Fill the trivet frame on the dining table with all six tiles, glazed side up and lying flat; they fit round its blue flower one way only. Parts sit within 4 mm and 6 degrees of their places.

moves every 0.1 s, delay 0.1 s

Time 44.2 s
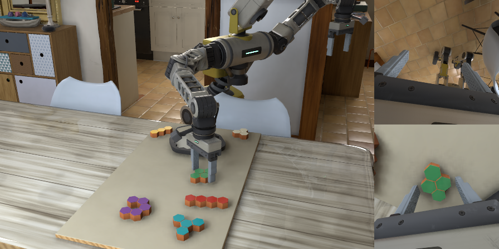C525 R510657507500600500447500585075e493596577 L658604661500600500420500440110e657555733

R500500500500500500460
R500500500500500500460
R500500500500500500490
R500500500500500500490
R500500500500500500490
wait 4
R500491500
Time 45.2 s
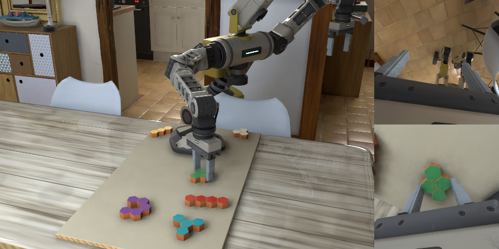C525 R510657507500600500447500585056e493596577 L658604661500600500420500440110e657555733

R500480501
R501473506500498500500
R503472514500494500500
R506478527500489500500
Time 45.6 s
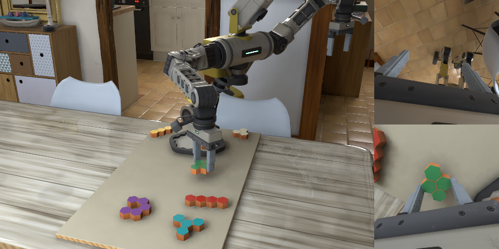C525 R510647510500600499444500583056e489591579 L658604661500600500420500440110e657555733

R509487538501485500500
R510494546501482500500
R511497551501480500500
R512498554501478500500
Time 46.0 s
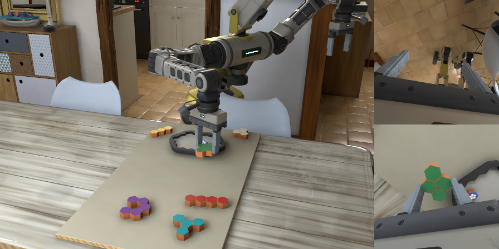C525 R515644529500600499424500566056e473593588 L658604661500600500420500440110e657555733

R512499554501478500500
R511502551501480500500
R510505546501482500500
R508507534501486499500
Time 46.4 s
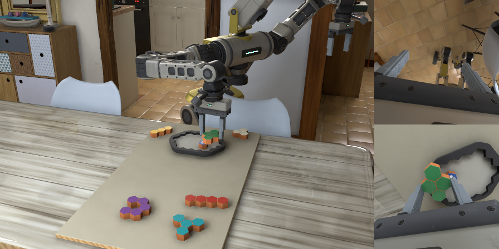C525 R520644550499600499408500540056e463599595 L658604661500600500420500440110e657555733

R505508522501491500500
R502508511501496500500
R501507503
R500504500
